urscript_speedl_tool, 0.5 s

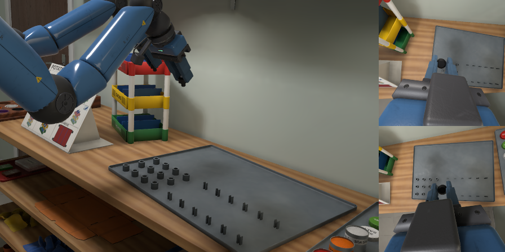R -7 172 1106, 41 78 47, 75 0 -66, 23. L -103 171 1339, 50 78 37, 59 0 -80, 23. Base. Camera 527, 2 27 96, 100 -6 0

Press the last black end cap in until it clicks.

speedl(in_tool([0.030, 0.014, -0.036, 0.00, 0.03, -0.01]), a=5) # right
rq_move(254) # right
speedl(in_tool([0.039, -0.010, -0.027, 0.00, 0.03, 0.00]), a=5) # left
rq_move(255) # left
set_base([0.000, 0.000, 0.000])
